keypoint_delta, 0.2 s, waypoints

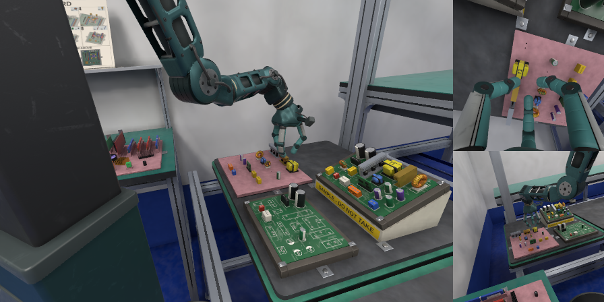R 183 300 666, 0 100 -1, -100 0 2, 34, tips 0 -25 152, 22 13 153, -22 13 152. Base. Camera 334, -3 40 92, 100 6 0

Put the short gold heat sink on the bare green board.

R503515541502500516496500490t500501500i500500500m500500500 B500500500
